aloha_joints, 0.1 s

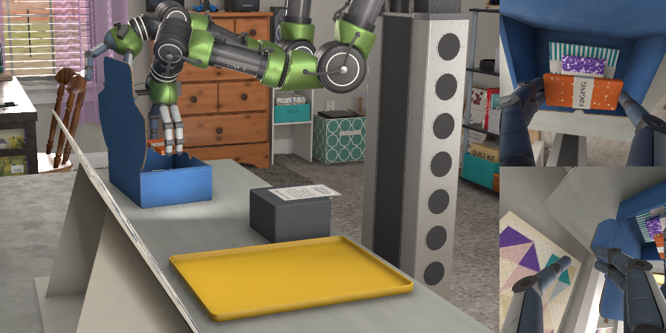R joints 0 -2 117 -10 -43 -133, 620 -191 228, 61 32 -72, -74 56 -38, 33, tips 0 -26 145, 12 25 146, -12 24 146. L joints -20 15 91 37 -88 117, 526 -16 107, 0 0 -100, 4 -100 0, 105, tips 0 61 146, 12 -61 147, -12 -61 146. Torso joints 670. Base. Camera 1028 1551 454, -40 -88 -24, -91 41 1
[-0.356, 0.254, 1.580, 0.641, -1.530, 2.038, 0.84, 0.000, 0.061, 0.146, 0.012, -0.061, 0.147, -0.012, -0.061, 0.146, 0.002, -0.043, 2.043, -0.174, -0.755, -2.324, 0.26, 0.000, -0.026, 0.145, 0.012, 0.025, 0.146, -0.012, 0.024, 0.146, 0.670, 0.000, 0.000, 0.000]

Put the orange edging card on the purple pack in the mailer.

[-0.354, 0.244, 1.511, 0.645, -1.468, 1.990, 0.72, 0.000, 0.052, 0.147, 0.012, -0.053, 0.148, -0.012, -0.052, 0.147, 0.002, -0.043, 2.043, -0.174, -0.755, -2.324, 0.26, 0.000, -0.026, 0.145, 0.012, 0.024, 0.146, -0.012, 0.024, 0.146, 0.670, 0.000, 0.000, 0.000]
